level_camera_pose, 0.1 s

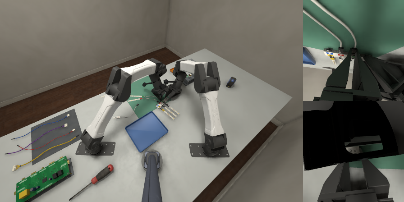R 108 619 477, -39 82 -43, -69 5 73, 25. L 56 620 478, 39 84 -39, 73 -1 69, 9. Camera 634, 0 81 59, 100 0 0
R527655369461582457431505573025 L514655370539584461573499569009

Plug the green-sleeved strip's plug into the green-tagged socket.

R527655369461582457431505573015 L514655370539584461572498569000
